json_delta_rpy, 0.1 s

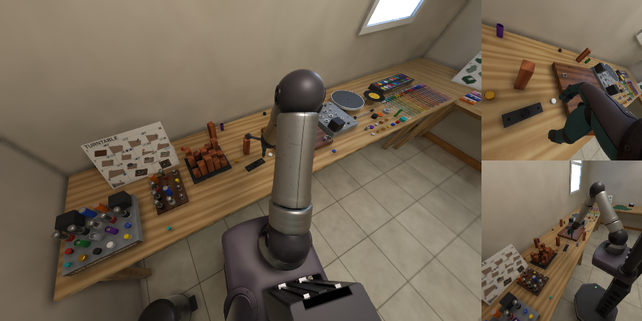R 552 -132 205, 0 0 -100, 87 -49 -1, 67, tips 15 5 124, 24 87 125, 7 88 126, -10 40 66, -21 39 60. Base. Camera 13 137 924, 56 -13 -82, -23 -97 0

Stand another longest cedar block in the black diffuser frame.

{"arm": {"position": {"x": -4.1, "y": -24.5, "z": -1.1}, "rotation": {"roll": 0.2, "pitch": -0.1, "yaw": -3.6}, "grip": 0.71}}
